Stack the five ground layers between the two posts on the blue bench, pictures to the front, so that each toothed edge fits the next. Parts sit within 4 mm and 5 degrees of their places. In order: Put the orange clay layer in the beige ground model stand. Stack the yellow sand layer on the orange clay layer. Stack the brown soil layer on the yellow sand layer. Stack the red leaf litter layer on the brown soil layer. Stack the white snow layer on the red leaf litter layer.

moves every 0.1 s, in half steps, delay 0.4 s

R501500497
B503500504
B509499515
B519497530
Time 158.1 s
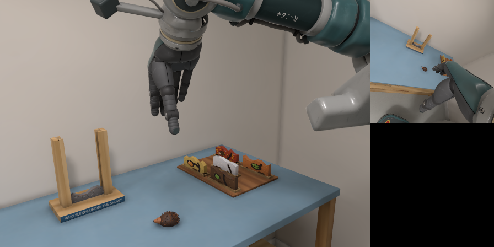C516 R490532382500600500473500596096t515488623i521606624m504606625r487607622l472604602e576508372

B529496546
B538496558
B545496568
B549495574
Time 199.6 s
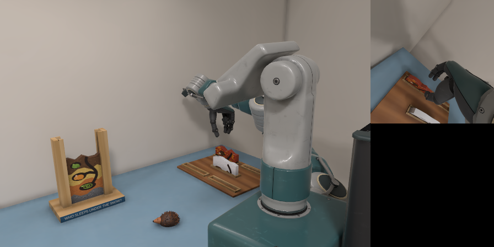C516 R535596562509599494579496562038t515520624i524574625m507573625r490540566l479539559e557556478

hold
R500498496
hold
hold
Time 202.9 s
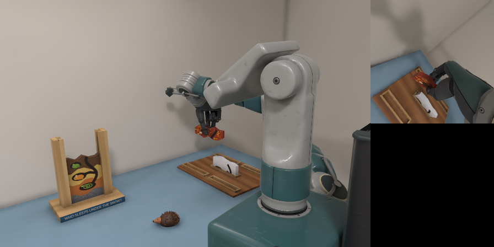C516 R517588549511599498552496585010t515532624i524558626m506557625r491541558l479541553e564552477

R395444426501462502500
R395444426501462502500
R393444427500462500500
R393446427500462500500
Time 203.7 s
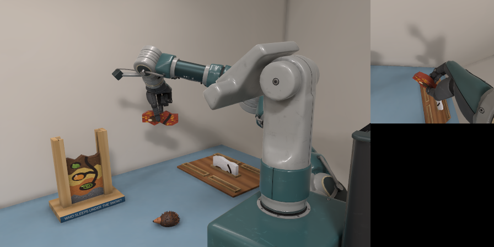C516 R473566520511599504500496600010t515532624i524558626m506557625r490543556l478541552e548539469

R388484421501462502500
R389494422501462502500
R396498428501466502500
R407500434500470500500
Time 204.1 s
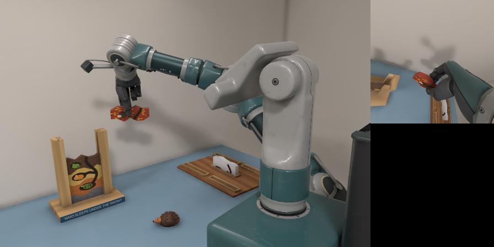C516 R450558504510599507473496596010t515532624i524558626m506557625r490543556l478541552e533536462

R429508448500478500500
R451512463501484502500
R477512482
R492508492
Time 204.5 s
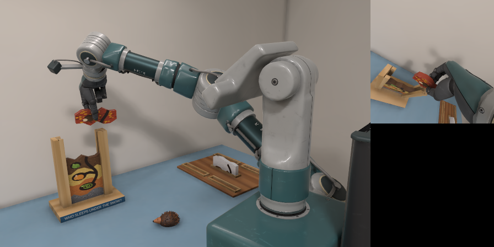C516 R428557489507599509450496586010t515532624i524558626m506557625r490543556l478541552e517537453

hold
hold
hold
R501514497499496498500
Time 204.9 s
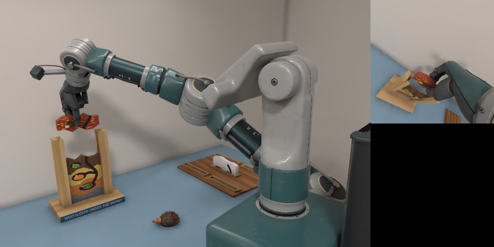C516 R419559483506599509442496581010t515532624i524558626m506557625r490543556l478541552e509539447

R501526497497494499500
R502528499497496499500
R502520499
R500516496
R500514496
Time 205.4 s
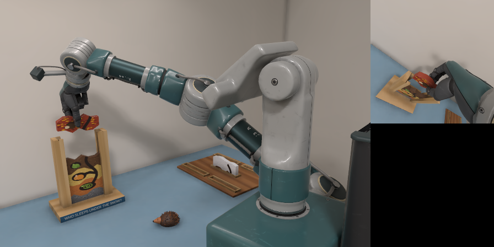C516 R419560483506599509441496581010t515532624i524558626m506557625r490543556l478541552e509540448

R501514497
R501512497
R501510497
hold
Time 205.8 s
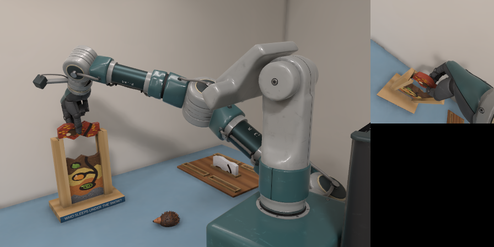C516 R419565483506599508440497580010t515532624i524558626m506557625r490543556l478541552e511541451

hold
hold
R500522496
R500544496
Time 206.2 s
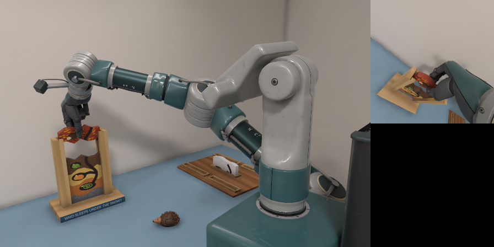C516 R419568484506599508440497580010t515532624i524558626m506557625r490543556l478541552e512542452

R501556497e507512516
R501548497e504510514
R500534496501500497500
R500524496
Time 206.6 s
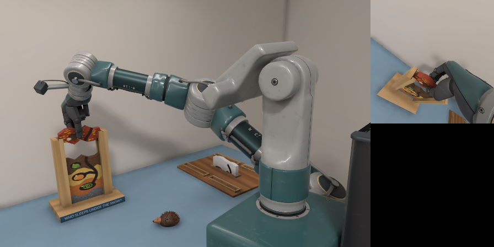C516 R419570483506599508440497580010t515532624i524558626m506557625r490543556l478541552e512543453

R500512496500500500500
R501506497
hold
hold
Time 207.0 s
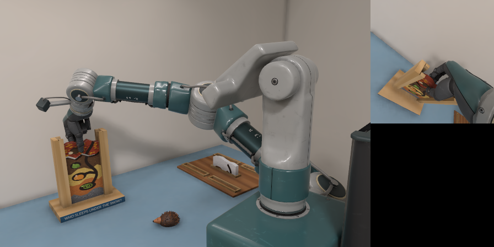C516 R419580483507599508440498580010t515532624i524558626m506557625r490543556l478541552e514545456

Rt500506499i499497499m500497499
R501502497t500502500i500499500m500499500
R501500497t500499500i500501500m500501500
R501494497i500502500m500501500
R500472496t500498500i500502500m500502500
